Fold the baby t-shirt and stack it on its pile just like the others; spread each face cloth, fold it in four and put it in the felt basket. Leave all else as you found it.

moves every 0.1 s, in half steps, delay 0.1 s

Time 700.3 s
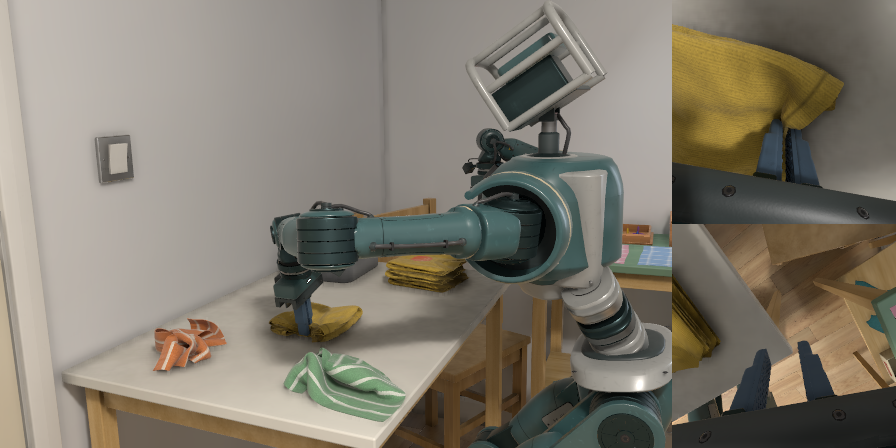C511 R600585674501600500573500569029e669560668 L483614562509597520456522413006e496550478

L503508500499500498490
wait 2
L502508499
L502508499500500500500
hold
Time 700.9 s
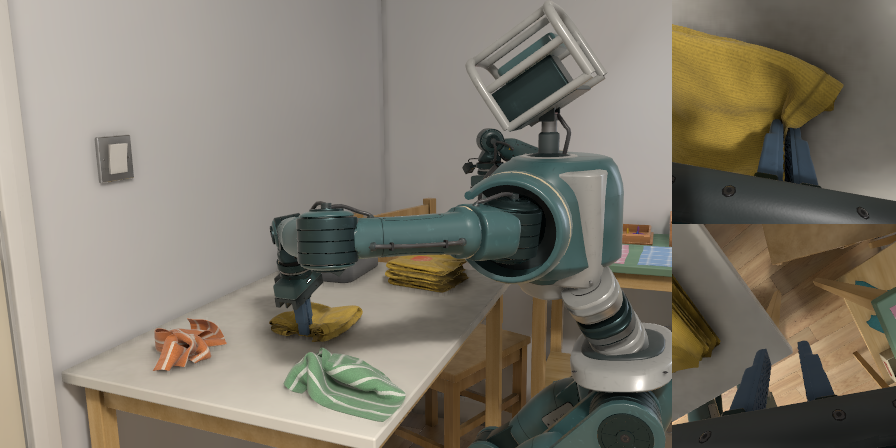C511 R600585674501600500573500569029e669560668 L483614562510597520456522413005e496550478

L502506499
L503496500499500498500
L503486503
L504474507
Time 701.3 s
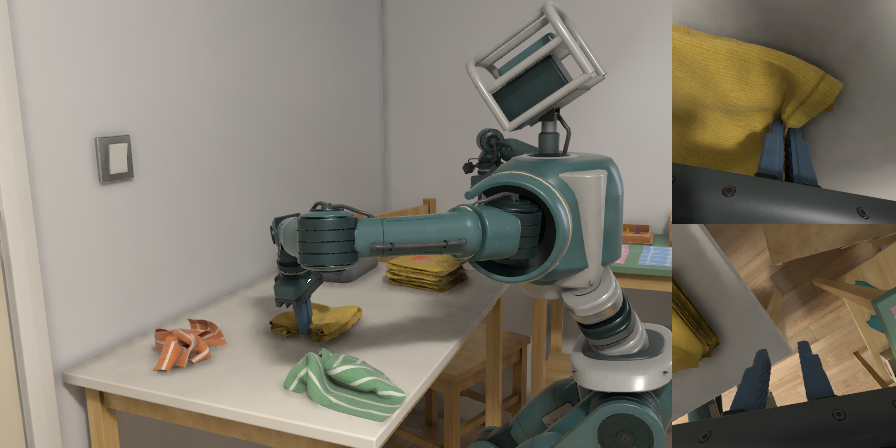C511 R600585674501600500573500569029e669560668 L483613562510597520456523413004e496550478

L503466510499500498500
L505464512497500500500
L505466512496500501500
L506466513497500503500
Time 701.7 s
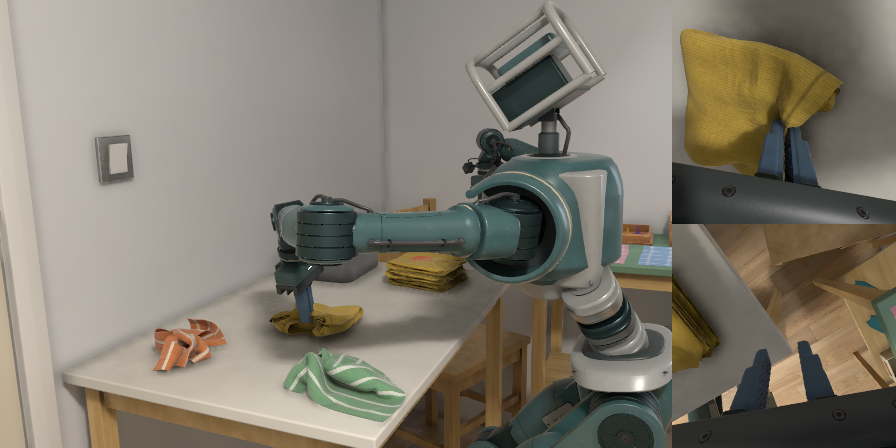C511 R600585674501600500573500569029e669560668 L484607564510598519456522413004e496548480

L507468515497500503500
L507472515496500501500
L506476513496500501500
L504488507
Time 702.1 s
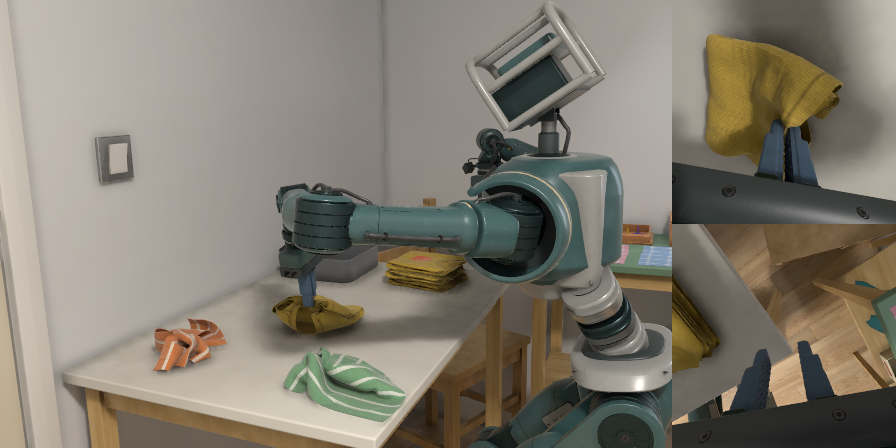C511 R600585674501600500573500569029e669560668 L486600567509598517456519412004e495544483

hold
hold
hold
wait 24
L505482512497500503500
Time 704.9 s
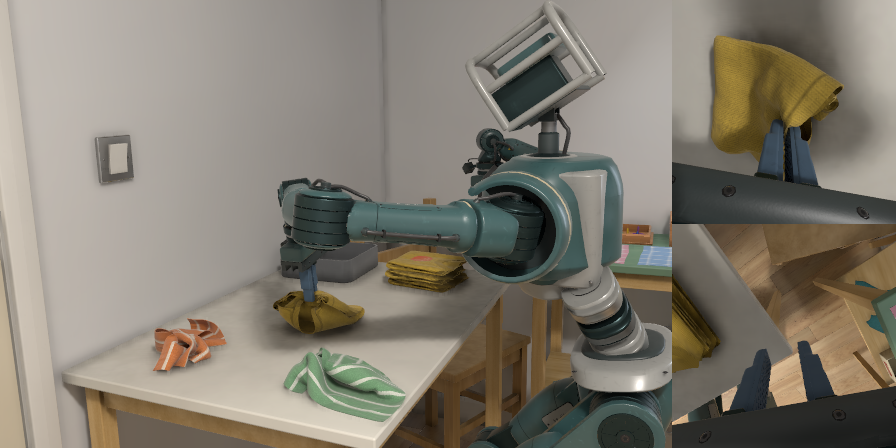C511 R600585674501600500573500569029e669560668 L486599568508598516456518412004e495543485

L511466525494502505500
R501500502 L513456531493502504500
L513456531493502504500
L513456531491502505500
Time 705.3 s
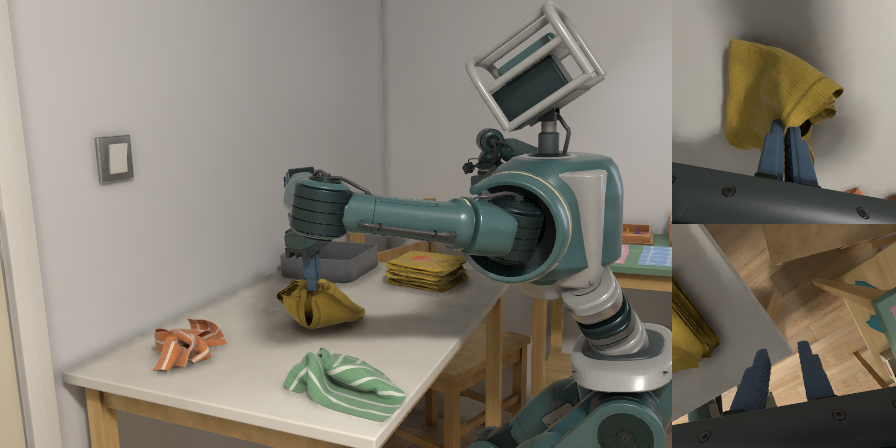C511 R600585674501600500573500569029e669560668 L488592573506599511455513412004e494538492

L514456532491504505500e502464548
L511456532491508505500e504462549
L510458531492512506500
L509460532495518507500
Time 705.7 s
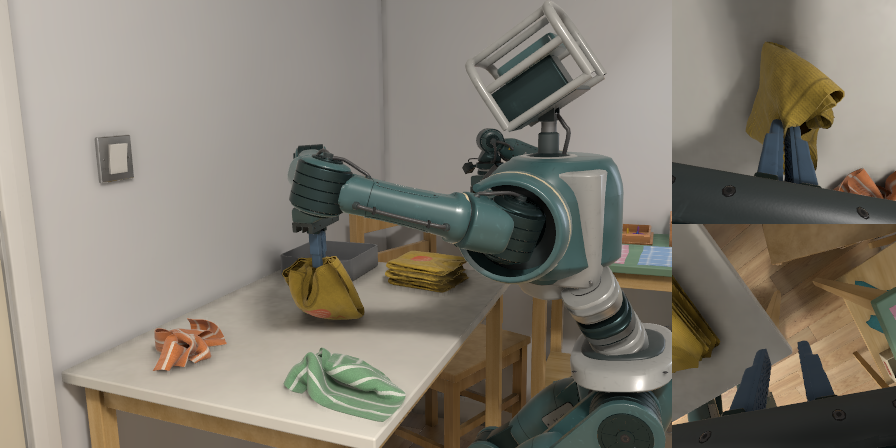C511 R600585674501600500573500569029e669560668 L491583579503600506451506413004e494533500

L507460533495522507500
L503458534495522507500
L501460536495524507500
L499464533495524507500
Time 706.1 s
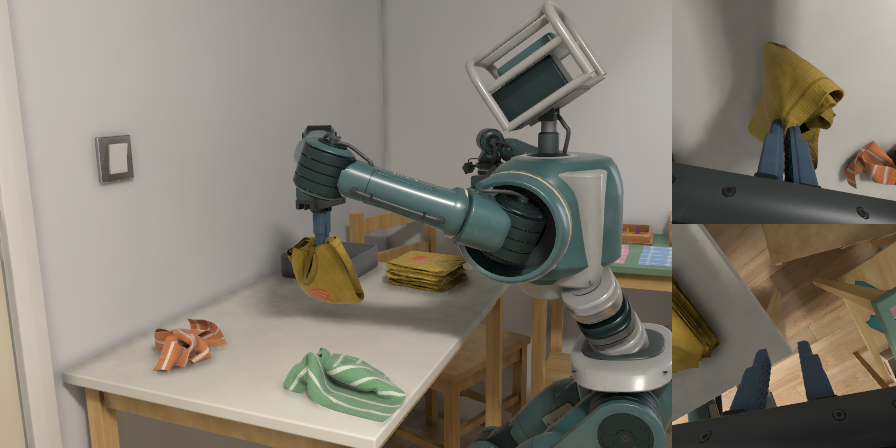C511 R600585674501600500573500569029e669560668 L493573587498600501437499422004e496526512

L496468532496526508500
L495474531496526508500
L493482526495526507500
L492488525497526505500
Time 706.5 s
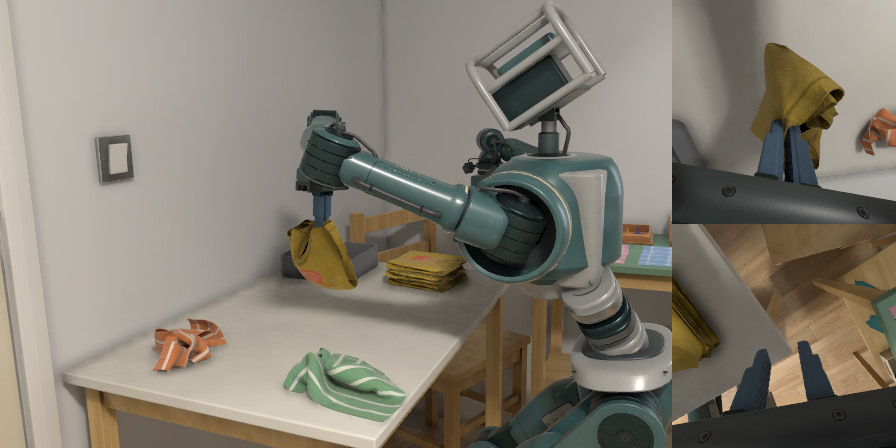C511 R600585674501600500573500569029e669560668 L492568593493600499425494434004e498524518

L491490523497528505500
L489490525497528505500
L489492525500528506500
L488494523500528506500
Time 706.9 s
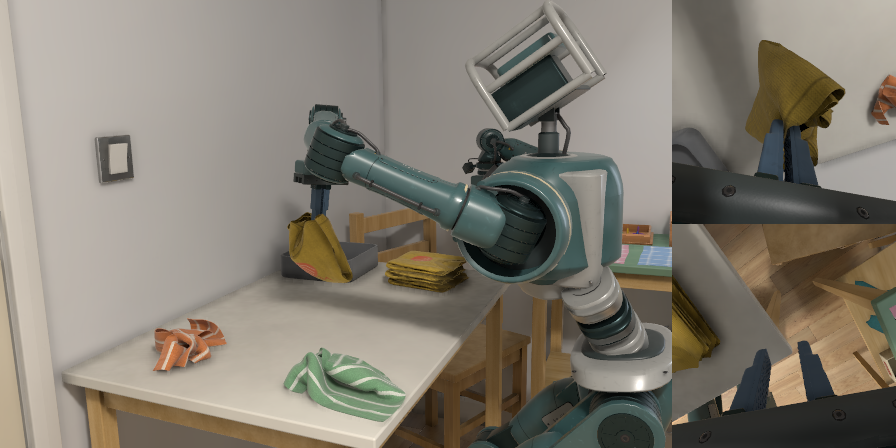C511 R600585674501600500573500569029e669560668 L490565598488599498414489451004e500523524

L487494522498528504500
L487492524497526505500
L485494523498526507500
L485494523500528506500
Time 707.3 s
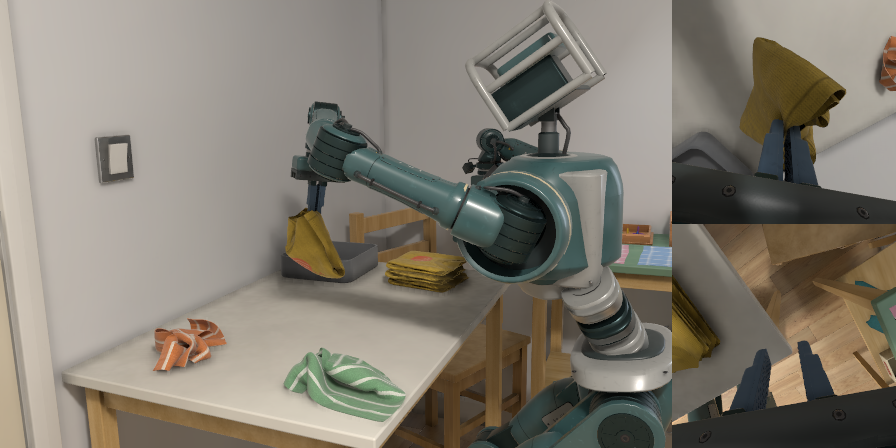C511 R600585674501600500573500569029e669560668 L488564603485599500406485469004e501523529

L484496521498528504500
L483496520498526504500
L483496520498526504500
L481496518498524504500
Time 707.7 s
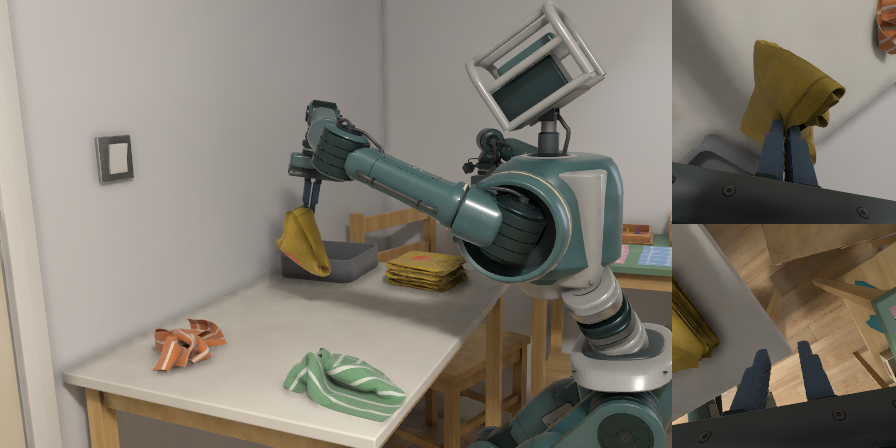C511 R600585674501600500573500569029e669560668 L484562608481598503402481491004e503524534

L483498517498524504500
L483498517500524506500
L482496515500522506500
L480498514498520504500
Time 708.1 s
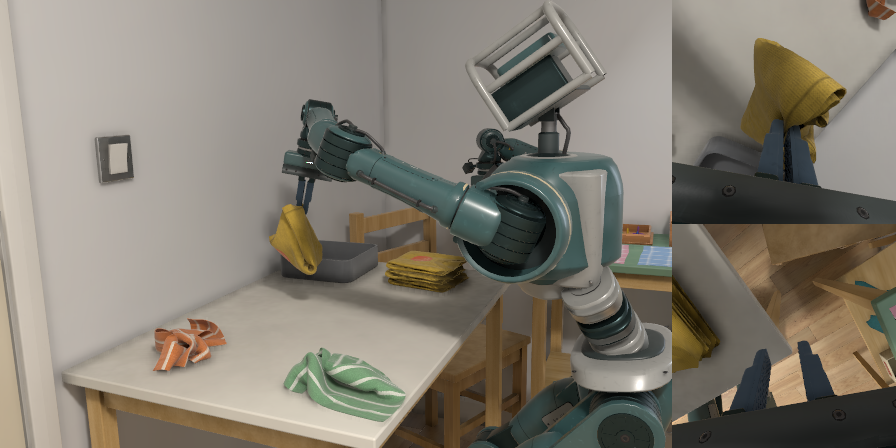C511 R600585674501600500573500569029e669560668 L480562612478597505403478509004e504525537

L482500513498520504500
L483500511498520504500
L482498510498518504500
L482498510498516504500
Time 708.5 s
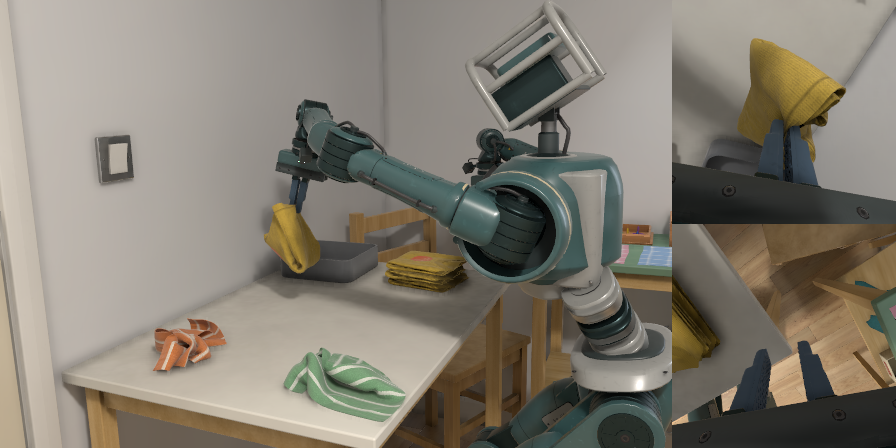C511 R600585674501600500573500569029e669560668 L477562615476597507406475522004e505525539

L485500507498514504500
L491500505498510501500
hold
hold
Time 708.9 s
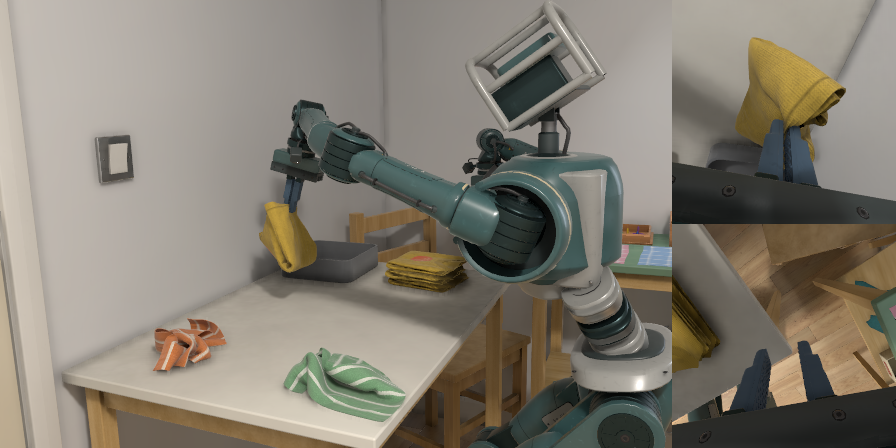C511 R600585674501600500573500569029e669560668 L473561616475596508409474531004e505526540

hold
hold
hold
hold
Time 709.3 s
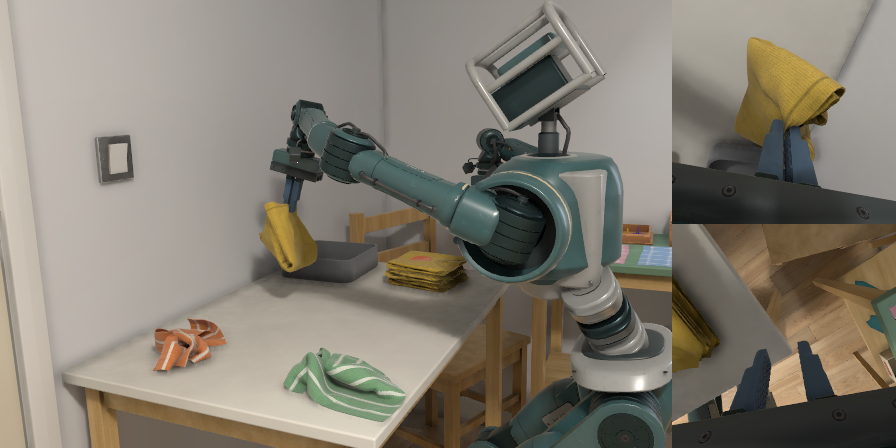C511 R600585674501600500573500569029e669560668 L473561617475597508409474532004e505526541

hold
hold
hold
hold
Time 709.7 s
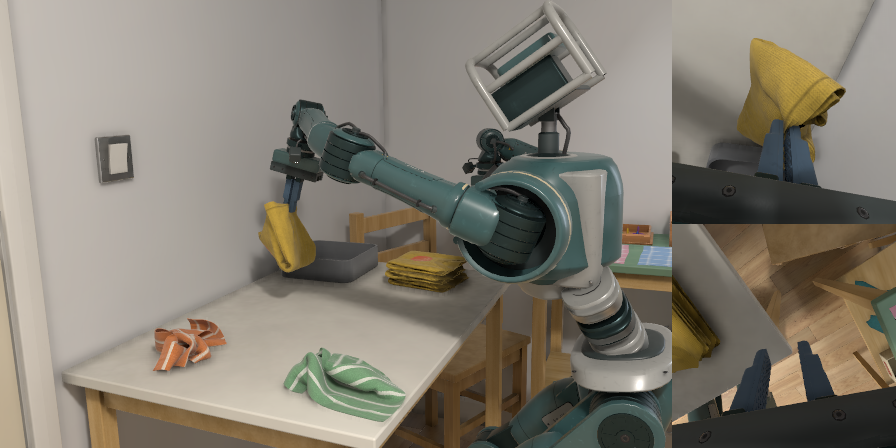C511 R600585674501600500573500569029e669560668 L473561617475597508409474532004e505526541

hold
hold
hold
hold
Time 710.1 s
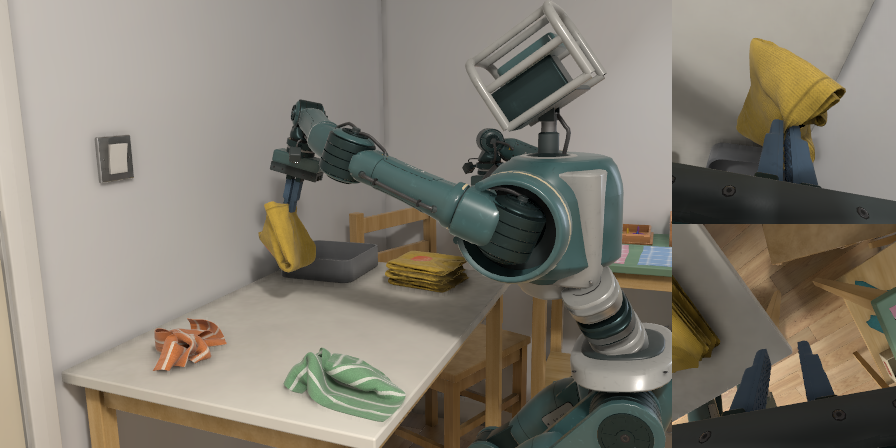C511 R600585674501600500573500569029e669560668 L473561617475597508409474532004e505526541

hold
hold
hold
hold
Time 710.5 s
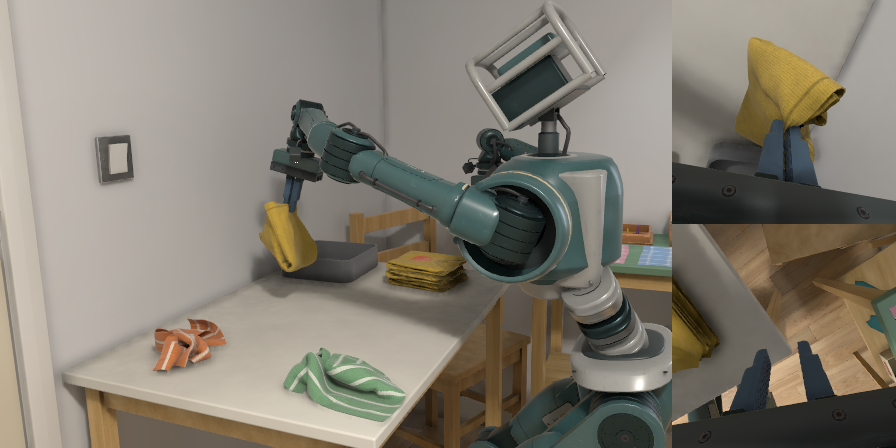C511 R600585674501600500573500569029e669560668 L473561617475597508409474532004e505526541

hold
hold
hold
hold
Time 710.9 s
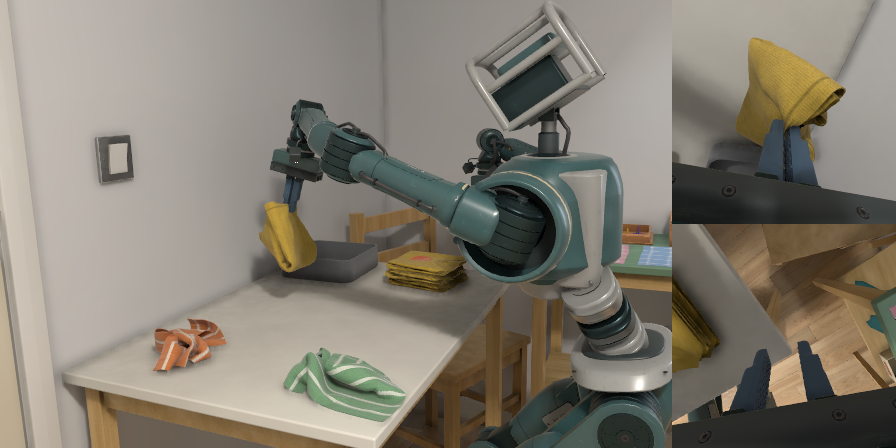C511 R600585674501600500573500569029e669560668 L473561617475597508409474532004e505526541

hold
hold
hold
hold
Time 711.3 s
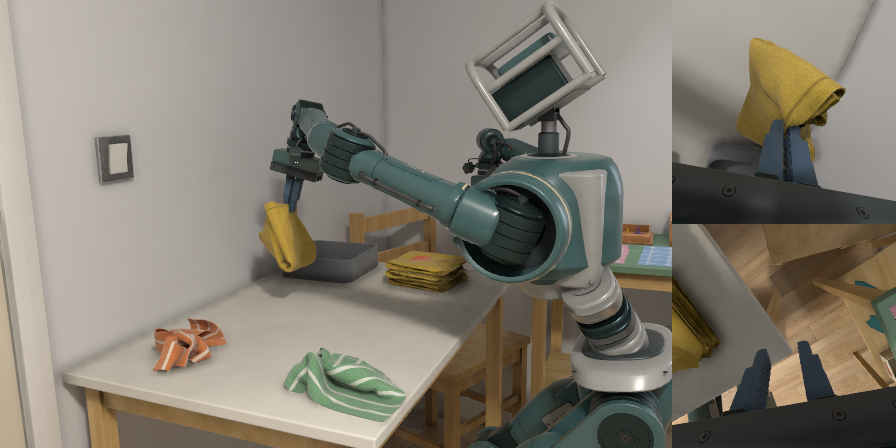C511 R600585674501600500573500569029e669560668 L473561617475597508409474532004e505526541

hold
hold
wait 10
B497497497
B492491491
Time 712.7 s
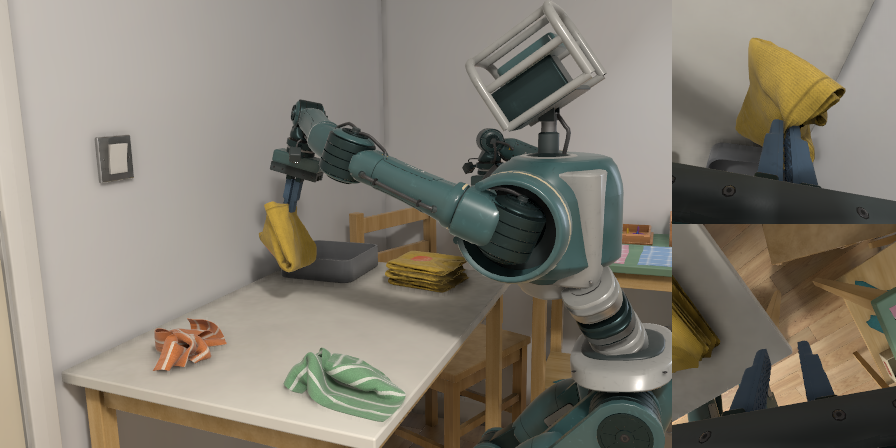C511 R601585674501600500573499569029e670560668 L474562617475597509409474532004e506526541

B486484485
B480478479
B475473474
B472470470
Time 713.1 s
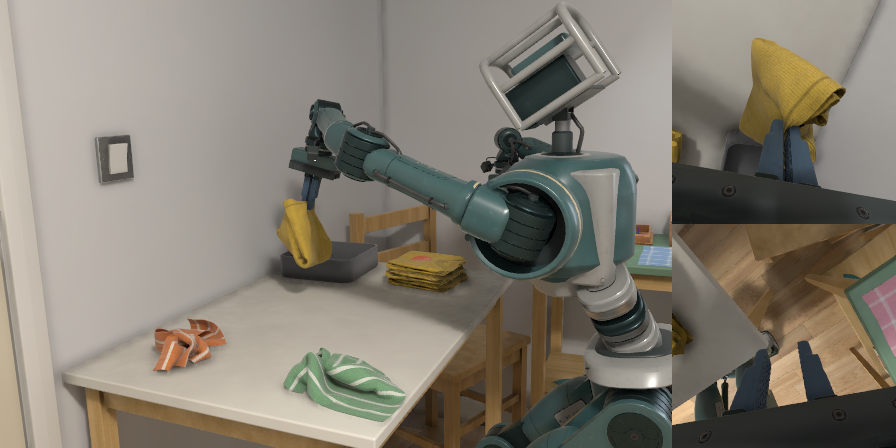C511 R616585678501600500576499565029e681560668 L486562627476597510411474536004e513526548

B470468468
B469467467
B470467468
B473470471
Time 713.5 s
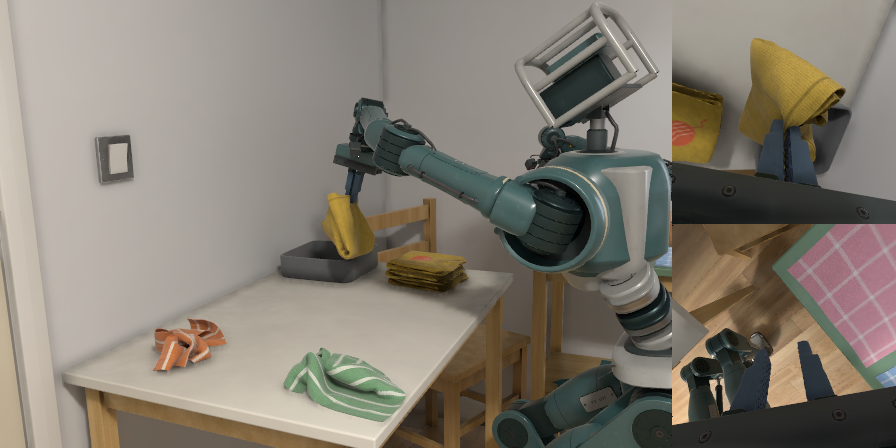C511 R646585683501600500582500557029e710560667 L513561644477597512415474545004e530526563

B476473474
B480478478
B485484484
B492491490
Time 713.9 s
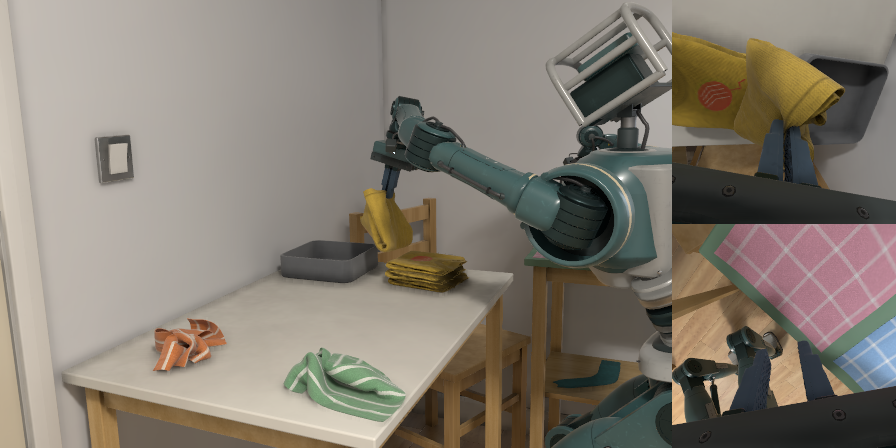C511 R670585684500600500586500551029e734560664 L534561656477596514418474551004e547526574

hold
hold
hold
hold
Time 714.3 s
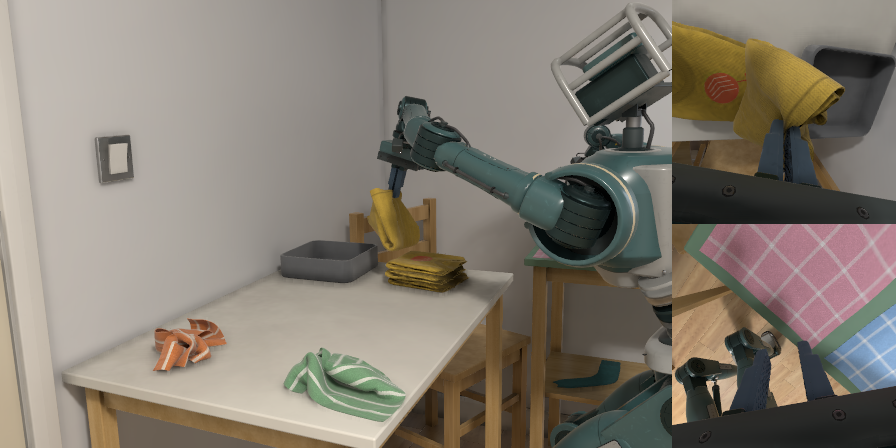C511 R673585684501600500587500550029e739560662 L536561658478597514419474552004e550526576

hold
hold
hold
hold
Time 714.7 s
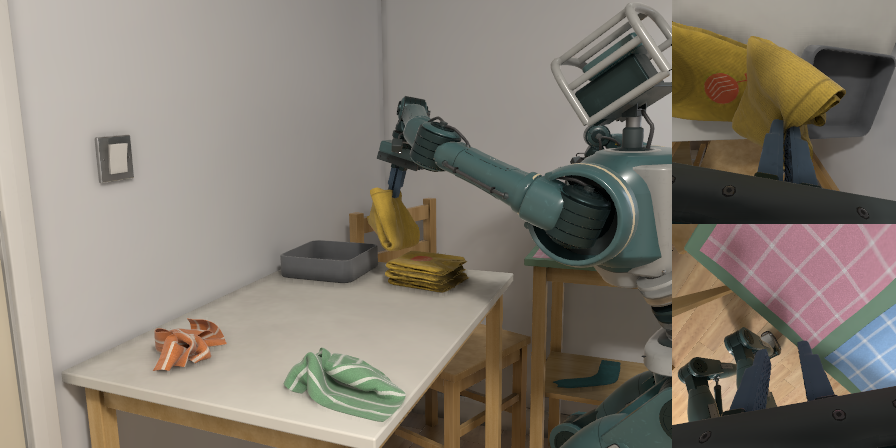C511 R673585684501600500587500550029e739560663 L536561658478597514419474552004e550526576

hold
hold
hold
hold
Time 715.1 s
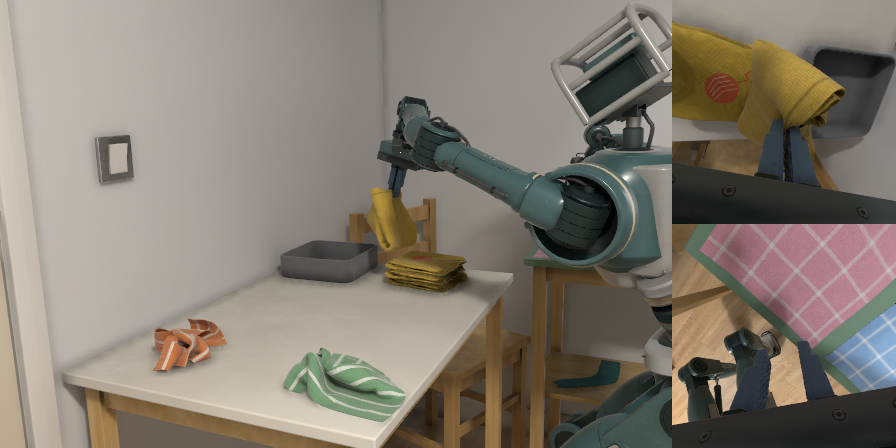C511 R673585684501600500587500550029e739560663 L537561658478597514419474552004e550526576

hold
hold
hold
hold
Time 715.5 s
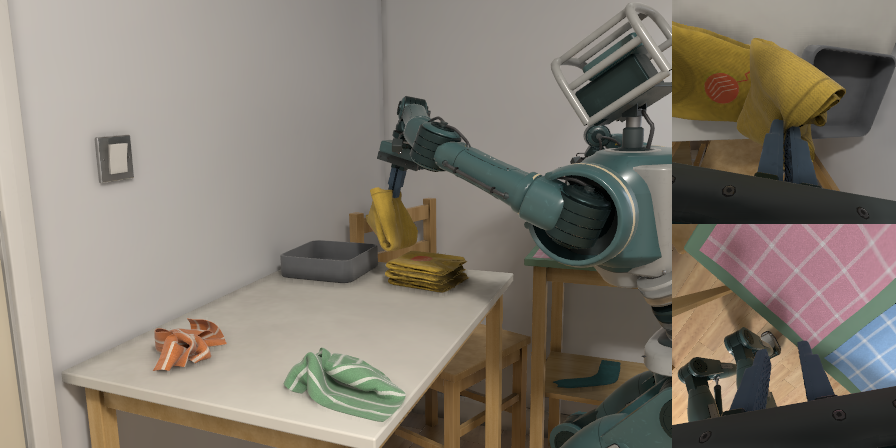C511 R673585684501600500587500550029e739560663 L537561658478597514419474552004e550526576

hold
hold
hold
hold
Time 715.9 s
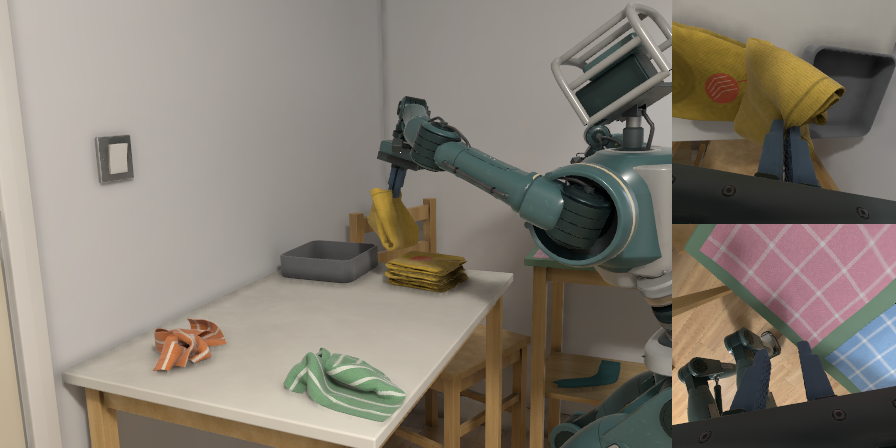C511 R673585684501600500587500550029e739560663 L537561658478597514419474552004e550526576

hold
hold
hold
hold
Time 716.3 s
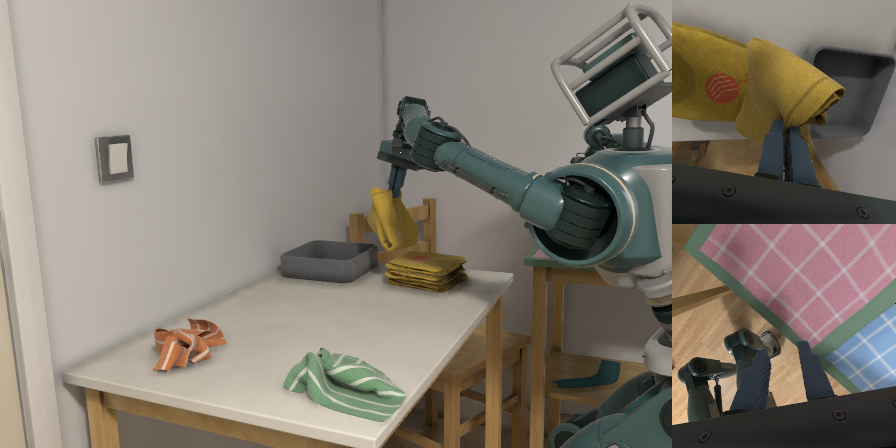C511 R673585684501600500587500550029e739560663 L537561658478597514419474552004e550526576

hold
hold
hold
L498500501
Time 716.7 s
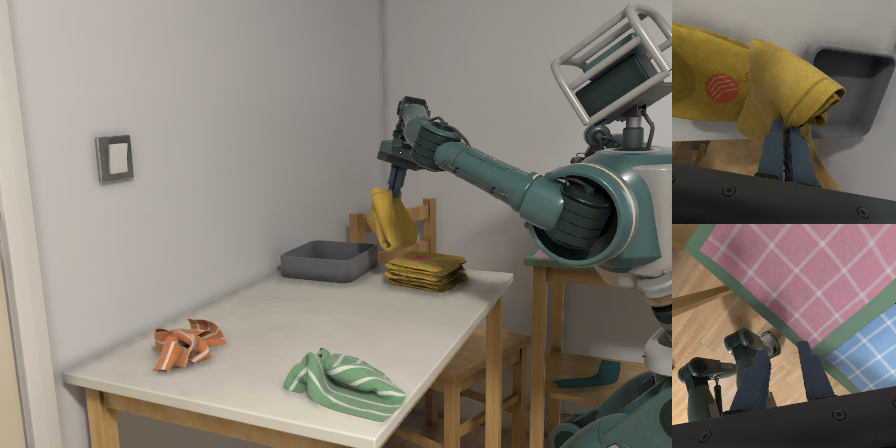C511 R673585684501600500587500550029e739560663 L537561658478597514419474552004e550526576

L492502506503500503500
L488504513504502507500
L486506517505502509500
L486508517505502509500
